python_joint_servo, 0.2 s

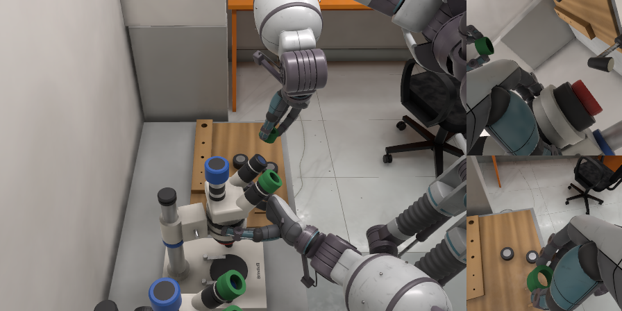R joints 129 20 -101 121 -74 101 51, 517 4 1129, 42 8 -90, -55 -77 -32, 35, tips 22 28 153, 34 83 154, 9 83 154. L joints 103 76 -119 132 102 37 -129, 621 214 1066, 99 -3 10, 3 100 0, 81, tips 21 -8 153, 33 -109 155, 9 -109 155. Torso joints 498. Base. Camera 618 868 1893, 0 -71 -70, -100 1 0
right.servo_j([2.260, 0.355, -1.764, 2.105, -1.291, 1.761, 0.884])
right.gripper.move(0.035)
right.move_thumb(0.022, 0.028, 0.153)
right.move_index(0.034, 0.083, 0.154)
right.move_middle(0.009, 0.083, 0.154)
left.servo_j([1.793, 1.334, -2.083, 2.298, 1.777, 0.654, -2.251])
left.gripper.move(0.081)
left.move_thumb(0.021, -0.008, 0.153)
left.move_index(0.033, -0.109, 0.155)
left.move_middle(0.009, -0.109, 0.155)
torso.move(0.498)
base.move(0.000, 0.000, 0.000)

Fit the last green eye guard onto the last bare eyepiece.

right.servo_j([2.308, 0.249, -1.713, 2.068, -1.295, 1.777, 0.936])
right.gripper.move(0.020)
right.move_thumb(0.022, 0.036, 0.152)
right.move_index(0.033, 0.079, 0.153)
right.move_middle(0.009, 0.079, 0.153)
left.servo_j([1.794, 1.335, -2.083, 2.298, 1.777, 0.652, -2.248])
left.gripper.move(0.067)
left.move_thumb(0.022, -0.034, 0.151)
left.move_index(0.033, -0.096, 0.155)
left.move_middle(0.007, -0.096, 0.154)
